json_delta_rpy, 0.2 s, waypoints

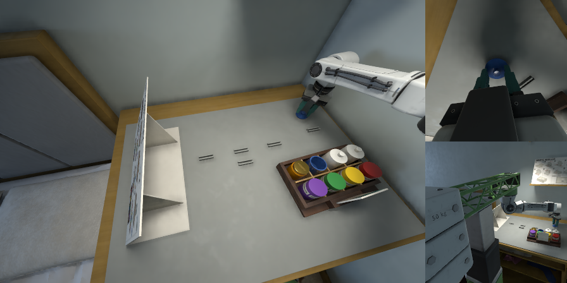R 892 -348 39, 0 0 -100, -66 -75 0, 36. Base. Head -12 58. Camera 510 181 538, 52 -11 -85, -21 -98 0

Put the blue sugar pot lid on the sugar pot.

{"arm": {"position": {"x": 0.4, "y": -0.5, "z": -6.1}, "rotation": {"roll": -0.2, "pitch": -0.1, "yaw": 0.0}, "grip": 0.00}}
